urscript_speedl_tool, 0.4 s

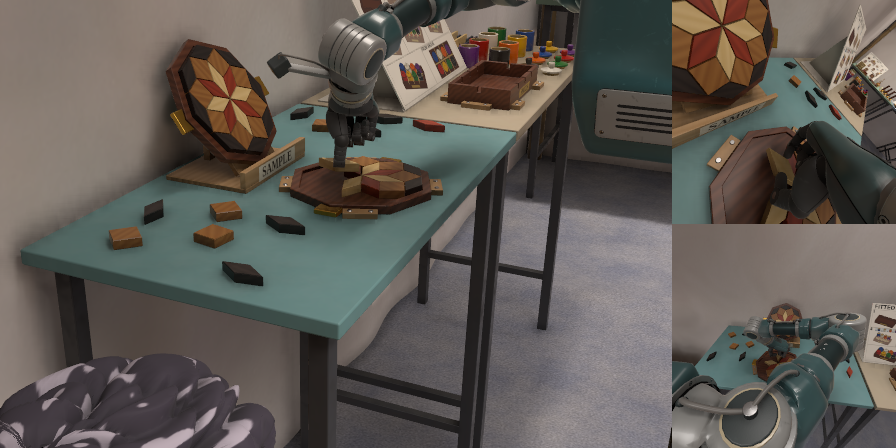R 9 445 1289, -2 100 -1, 4 1 100, 12, tips 17 27 107, 17 64 109, 7 45 63, -10 43 56, -22 42 51. Base. Camera 479, 0 39 92, 100 -1 0

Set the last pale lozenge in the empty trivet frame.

speedl(in_tool([-0.007, 0.003, 0.027, 0.00, 0.00, -0.02]), a=5)
rq_move(255)
set_thumb([0.000, 0.000, 0.000])
set_index([0.000, 0.000, 0.000])
set_middle([0.000, 0.000, 0.000])
set_ring([0.000, 0.000, 0.000])
set_little([0.000, 0.000, 0.000])
set_base([0.000, 0.000, 0.000])
